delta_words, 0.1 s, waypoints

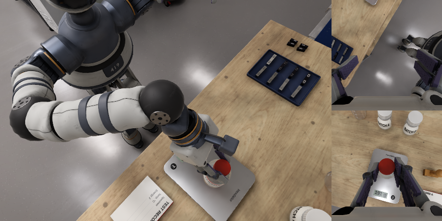R 83 465 84, 48 84 -27, -48 0 -88, 34. L 27 346 475, -5 97 -24, -98 0 18, 120. Camera 632, -7 90 43, 100 8 0

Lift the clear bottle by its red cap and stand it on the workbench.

R up 9 tipaway 0 close 33
